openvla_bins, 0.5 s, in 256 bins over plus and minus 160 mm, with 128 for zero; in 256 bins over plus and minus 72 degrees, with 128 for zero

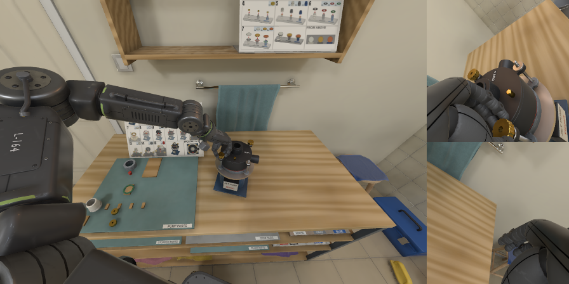R 478 74 263, 0 74 67, 31 -64 71, 81, tips 13 -10 103, 18 89 104, 3 90 105, -11 90 102, -24 88 86. L 28 46 524, -3 75 66, -91 26 -33, 16, tips 12 -26 104, 21 -55 105, 5 -55 105, -8 -34 48, -18 -33 44. Base. Head 18 42. Camera 614, 0 -74 -67

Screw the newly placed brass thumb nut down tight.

128 128 128 128 128 128 255 128 128 128 128 128 128 128 128 128 128 128 128 128 128 128 128 129 128 128 196 189 5 128 126 126 127 129 127 128 129 127 127 127 127 128 127 127 128 128 128 128 128
